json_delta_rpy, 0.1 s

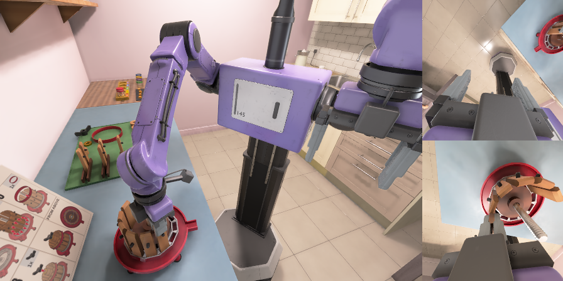R 558 -45 1017, 0 0 -100, -18 -98 0, 10. L 389 260 1267, 0 0 -100, 0 -100 0, 94. Base. Camera 710 216 1468, -68 -48 -56, -59 81 2

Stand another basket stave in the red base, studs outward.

{"right": {"position": {"x": 0.1, "y": 0.1, "z": -3.0}, "grip": 0.00}}
